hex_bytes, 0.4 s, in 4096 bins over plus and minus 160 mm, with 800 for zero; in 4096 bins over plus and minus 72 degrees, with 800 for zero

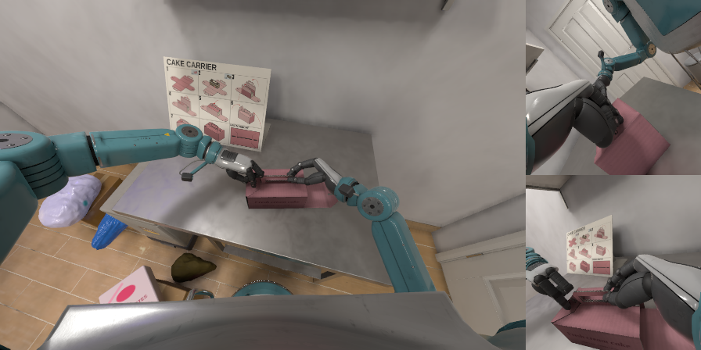R 86 425 300, -86 49 11, 9 -7 99, 0, tips 15 38 125, 23 51 123, 4 53 123. L -22 445 286, 49 86 -13, -84 50 22, 0, tips 21 -44 80, 20 -39 121, 6 -44 75. Base. Head -2 54. Camera 543, 0 81 58, 100 0 0

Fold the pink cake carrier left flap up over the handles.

7FF8088048027FE80EFFF80180D7F57FA7F27F18008008007FB8018058057FD7FDFFF8008008007F27EC80C800800800800800800800800
